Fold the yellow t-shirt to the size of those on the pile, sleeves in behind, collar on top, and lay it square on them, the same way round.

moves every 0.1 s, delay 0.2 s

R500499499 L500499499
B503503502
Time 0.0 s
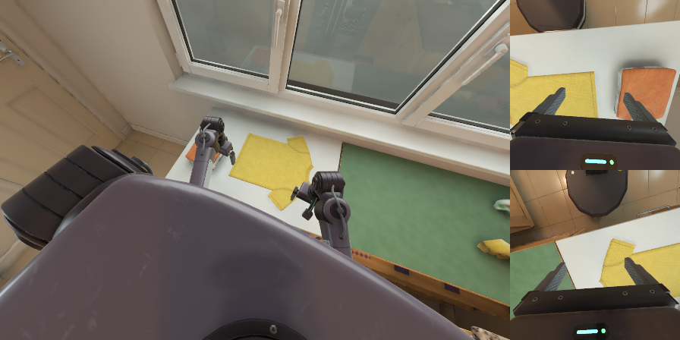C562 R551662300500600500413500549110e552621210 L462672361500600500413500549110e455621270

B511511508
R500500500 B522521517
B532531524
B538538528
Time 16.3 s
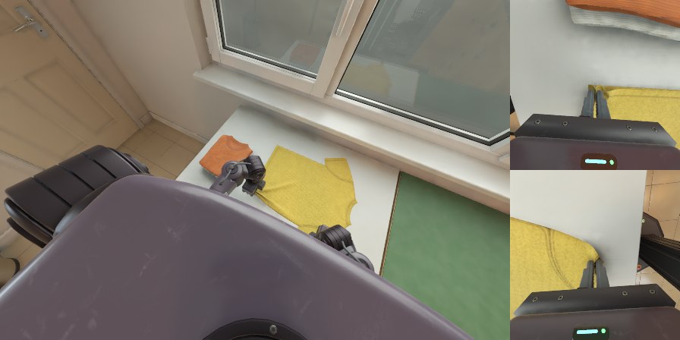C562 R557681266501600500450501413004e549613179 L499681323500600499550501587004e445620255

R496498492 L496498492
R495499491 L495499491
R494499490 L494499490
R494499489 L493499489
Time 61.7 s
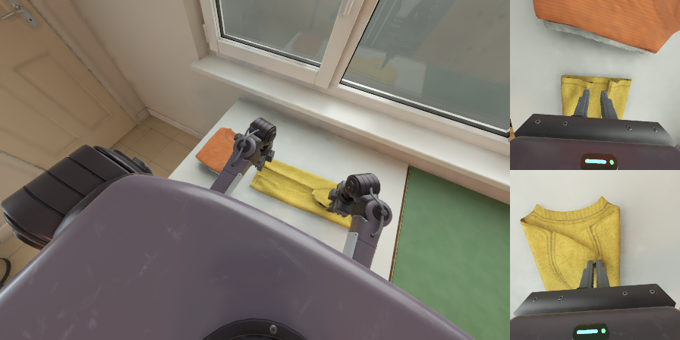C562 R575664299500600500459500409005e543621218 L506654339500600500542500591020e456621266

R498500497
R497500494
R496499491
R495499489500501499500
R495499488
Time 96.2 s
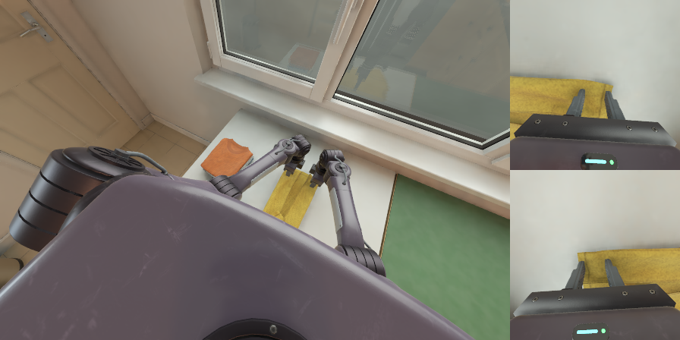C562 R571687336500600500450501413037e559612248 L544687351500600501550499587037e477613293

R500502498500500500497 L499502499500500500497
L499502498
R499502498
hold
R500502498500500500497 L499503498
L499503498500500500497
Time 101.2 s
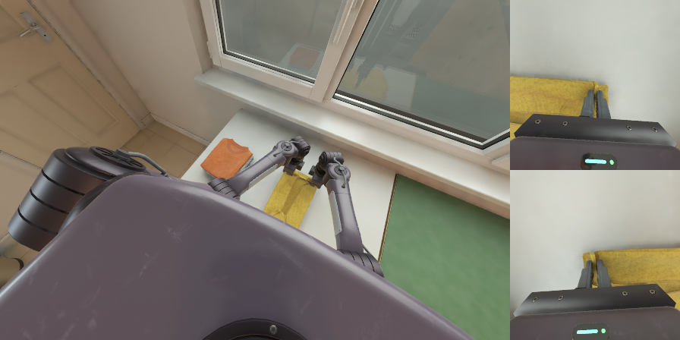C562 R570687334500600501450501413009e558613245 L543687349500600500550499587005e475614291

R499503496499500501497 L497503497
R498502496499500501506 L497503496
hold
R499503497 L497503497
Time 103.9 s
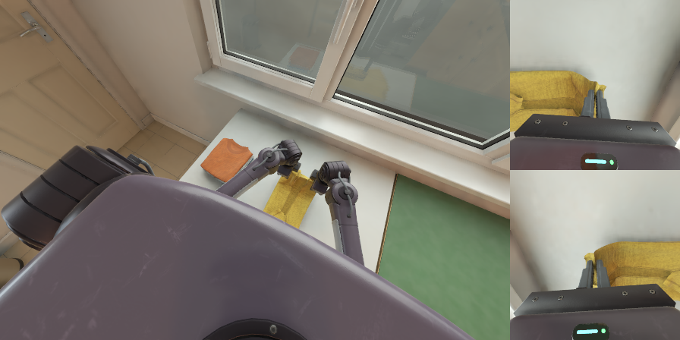C562 R565667325508597525452525416007e558620222 L537668341518596519548474584004e456621277

R495492491504500499500 L495492491503500497500
R496494493504500499500 L496494493503500498500
R497496495 L497496495502501498500
R498498497 L498498497
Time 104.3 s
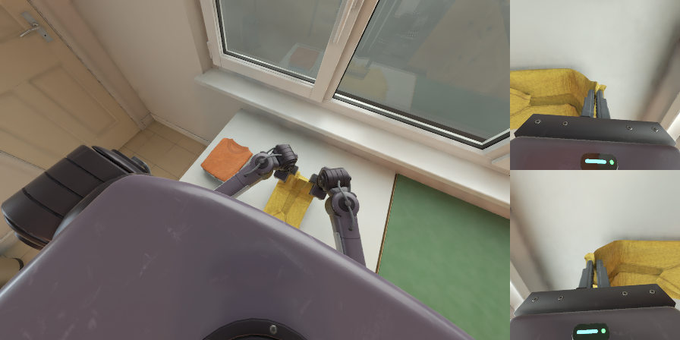C562 R563664322509594532453533418006e560621215 L535664337523594524547468582004e449621273

R499499498
hold
hold
hold
hold
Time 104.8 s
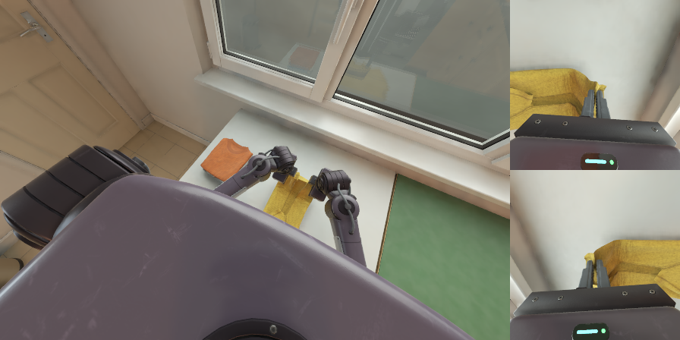C562 R562663321509594533453533419006e560621212 L535663336524594525547466581004e447621272

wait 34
B495500500
B485500500
R499499498501500499500 B471500500
B458501500
B448501500
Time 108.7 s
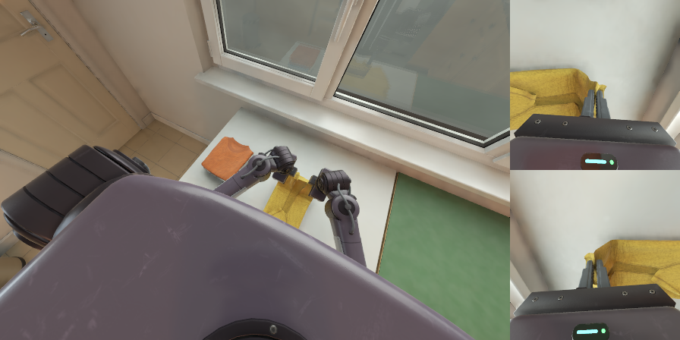C562 R562663320509594533453533418006e560621212 L534664335524594524547467582004e446621271

B442500499
B440500499
B442501500
B446501500
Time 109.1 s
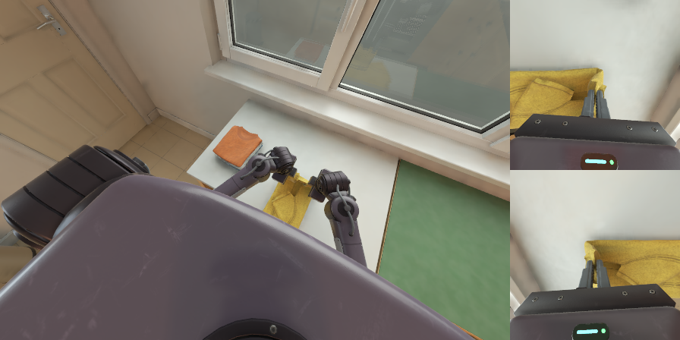C562 R562663320510594534453534419006e564621215 L534663336525594525547466581004e448621275

R500500501 B453500500
B463500499
B476500500
B489500500
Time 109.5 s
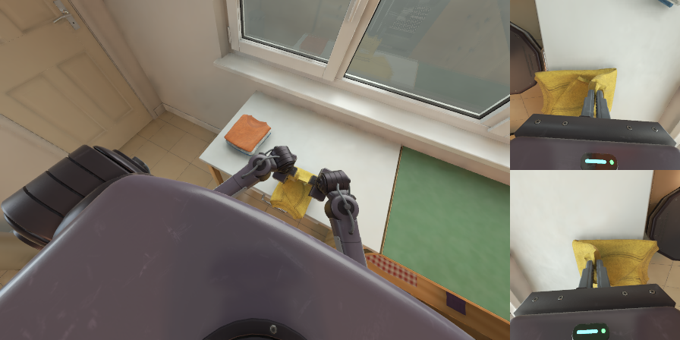C562 R563663321510594534453534419006e563621215 L535663337525594525547466581004e449621275

hold
hold
hold
hold
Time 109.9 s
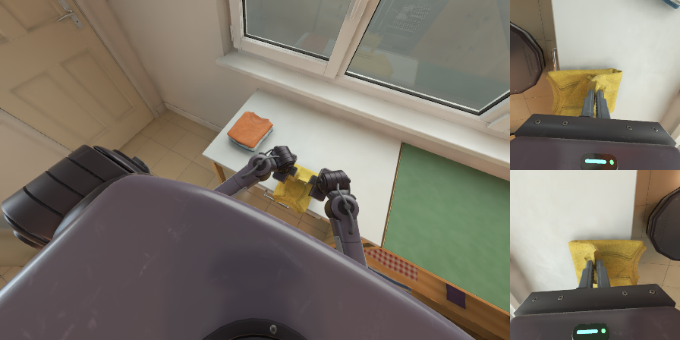C562 R563663322510594534453534419006e562621214 L535663337525594525547466581004e448621273

hold
hold
hold
hold
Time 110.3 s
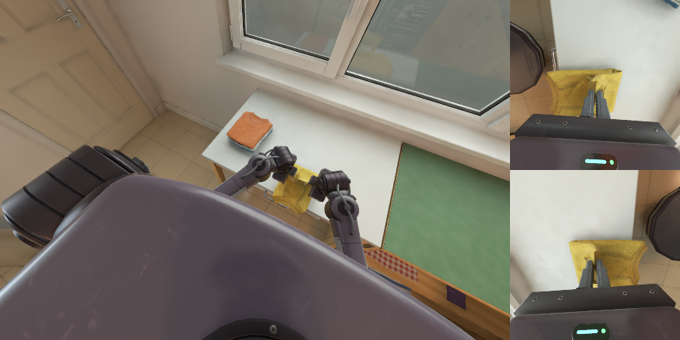C562 R562663321510594534453534419006e562621212 L535663336524594525547466581004e447621272

hold
hold
hold
R498501496501500499500 L498501497502500499500
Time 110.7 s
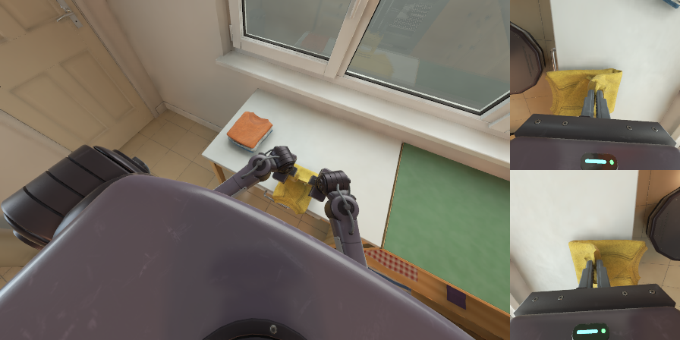C562 R562663321510594533453534419006e561621212 L535663336524594525547466582004e447621272

R497503495503500499500 L497503495503500498500
R496505493505500498500 L496505493504500497500
R496506491507500497500 L495506491506500496500
R495508490507499496500 L495508490507501495500
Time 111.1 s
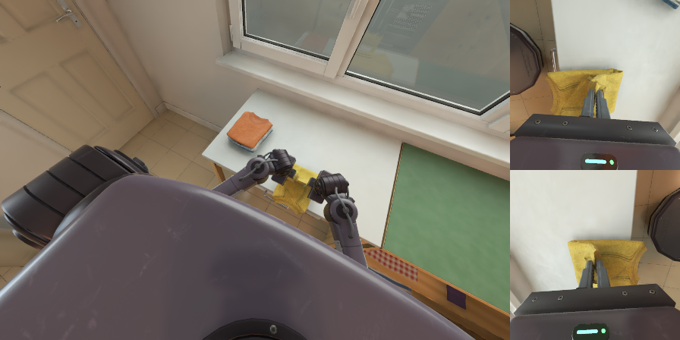C562 R562664319511593536453537420006e563620210 L534664335526593527546463581004e443620273

R494510491507499497500 L495510490507501495500
R495510492508500497500 L495510491507500495500
R495510491508499497500 L495510492507500495500
R496511491507499497500 L496511492506500496500
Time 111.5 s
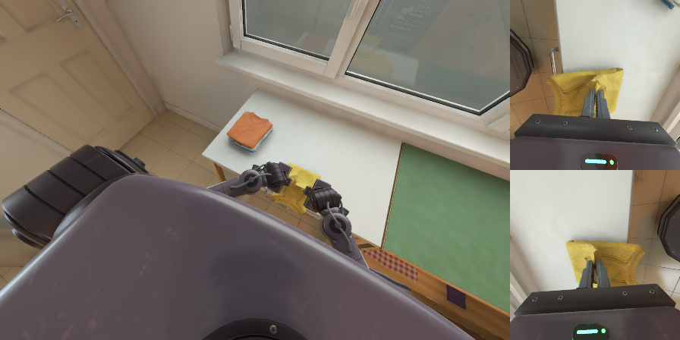C562 R560668316515587546456548424006e574617204 L532668331533587536544452576004e430617279

R496511492507500497500 L496511492506500496500
R496512493507500496500 L496512492506501496500
R496513493506499496500 L496512493506501496500
R497512494506499497500 L496512494506500496500
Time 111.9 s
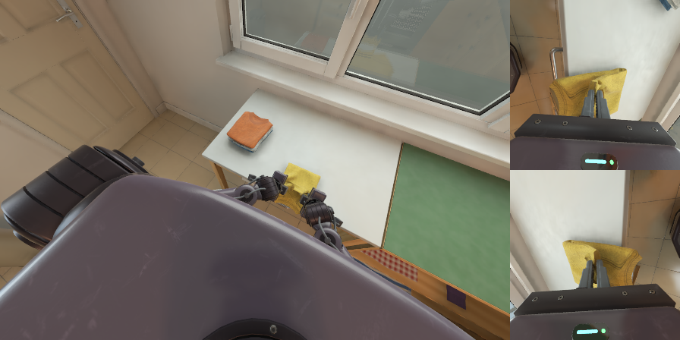C562 R558674312519581555459558430006e582614201 L530674328538581544541442571004e423613285

R497511494506500498500 L496511495505500497500
R498509495504500498500 L497509496504500498500
R498506497503500498500 L499506497503500498500
L500503498
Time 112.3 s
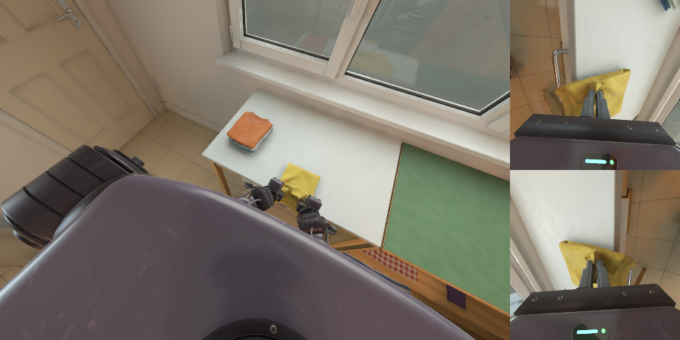C562 R557679310522575562462565435006e584613201 L529679326543575550538435566004e421612285

R499501499
R500500499
hold
hold
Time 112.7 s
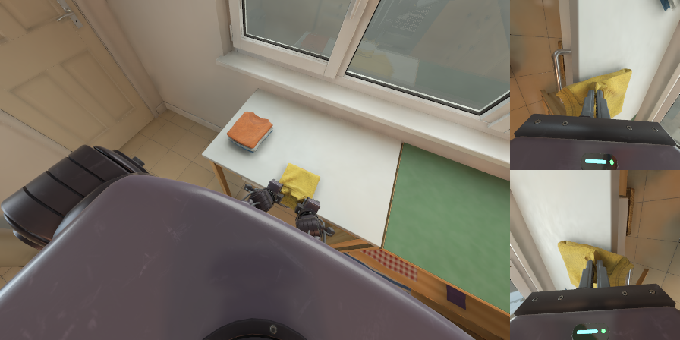C562 R556680310523573564463567436006e583613201 L529680325544574552537433564004e421612285

hold
R500500499499500501520 L500500499499500501521
R500500500498500501500 L500500500498500501500
R500500500496500501500 L500500500497500502500
R500500500495500502500 L499501500496500503500
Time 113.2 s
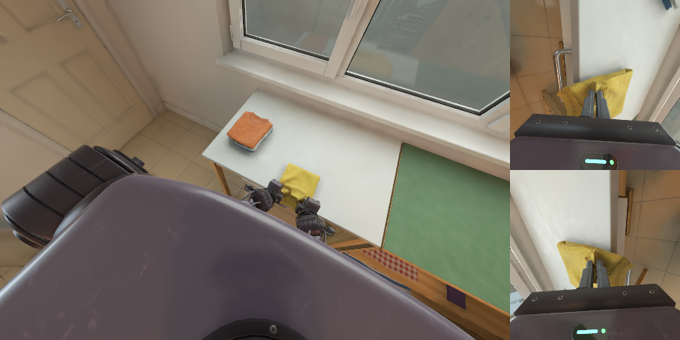C562 R557680310522574563462566435006e584613201 L529680325543575551538434565004e422612285

R500500500494500503500 L500500499495500503500
R499501499493500504500 L500500498494500504500
R499501498492501504500 L499501497492499505500
R498501496491501505500 L498502497491499506500
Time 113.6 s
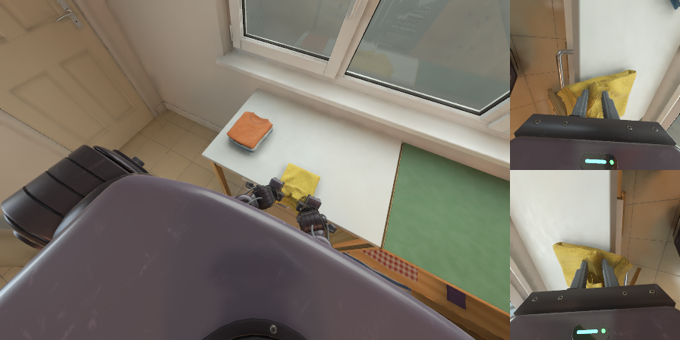C562 R557681310520580556460559430026e583614201 L529681325540580545540440570025e422612285

R497501495489500506500 L498502496490500507500
R496502494488500506500 L497502494489500508500
R496502493488500506500 L496502493489500508500
R496502492488501505500 L495502492489500507500
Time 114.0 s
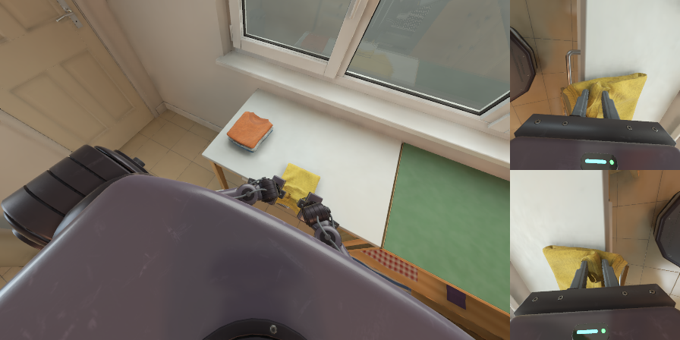C562 R556682309513589543456544422026e578615201 L528682324531589534545455577025e425614282

R495502491491500504500 L495501492492500505500
R494501490495500503500 L494501491495500503500
R494501489497500502500 L494501490497500502500
R493500488497500502500 L494501488497500502500
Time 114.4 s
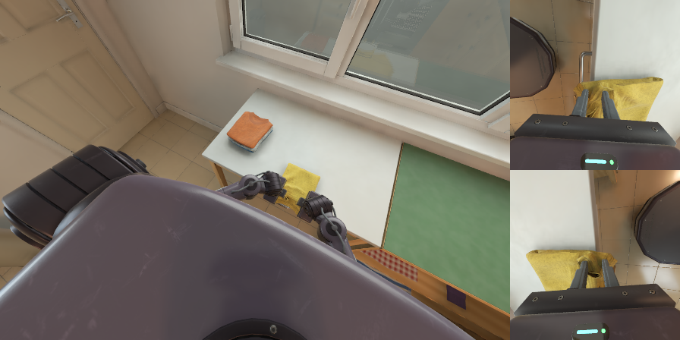C562 R554683305507595529453529417026e567619201 L526683321522595521548471583025e432618273

R493500488 L494501488
R493501488499500501500 L494501488499500501500
R493501488 L493501488
R493501488 L494500489499500500500
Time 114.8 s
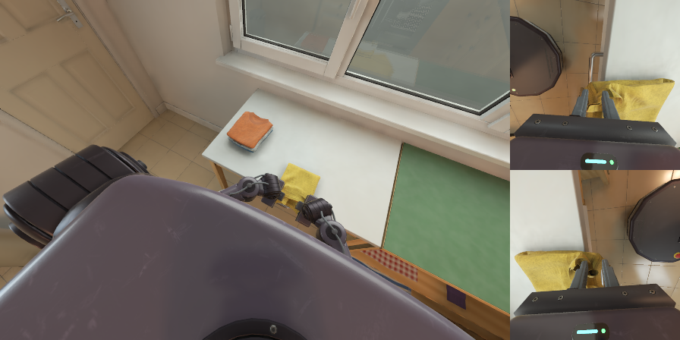C562 R551683300504597526452524416026e564619198 L523683316520596517549475584025e432618270

R494501489 L494500490
R495500491 L495501491
R496500493 L496501493
R497501495 L497500495
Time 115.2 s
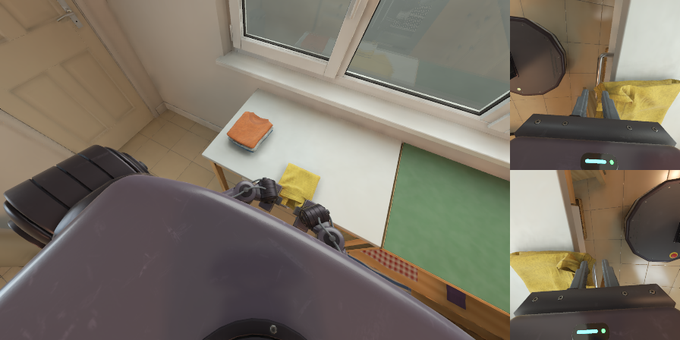C562 R548684296504597525452524416026e566618195 L521684312520597516549476584025e428617269

hold
L499500498
hold
hold
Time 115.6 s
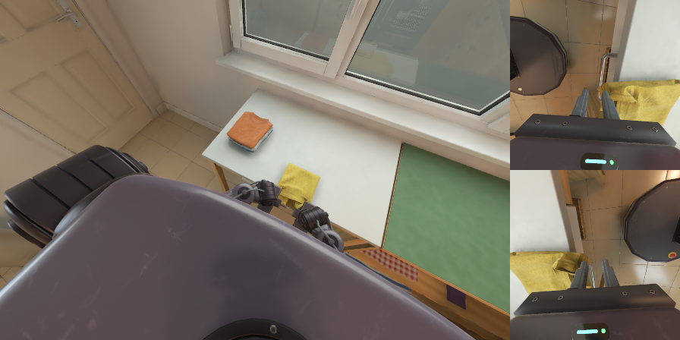C562 R547684294504597525452524416026e567617194 L520684310520597516549476584025e426616269

hold
Le499499506
Le497498516
L500499500e496497522
Le497497524
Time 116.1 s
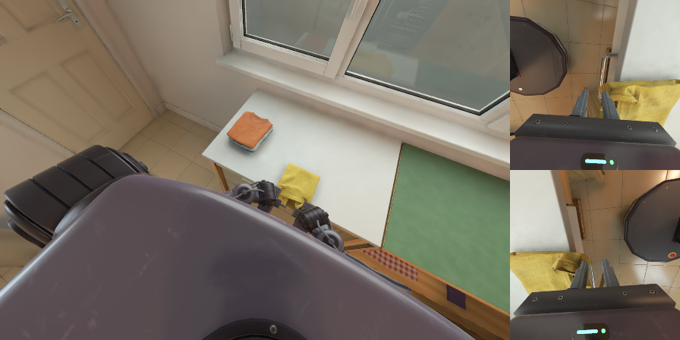C562 R547684294504597525452524416026e567617194 L520684310520597516549476584025e426616270

Le498496525
Le499495525
Le500494526
Le501493527
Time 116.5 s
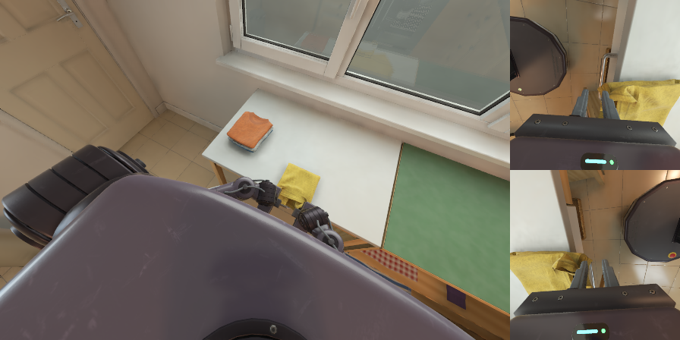C562 R547684294504597525452524416026e567617193 L520684310520597516549476584025e424614281

Le503492527
L500500499500500500500e504491528
Le505490529
R500499499 Le506488528
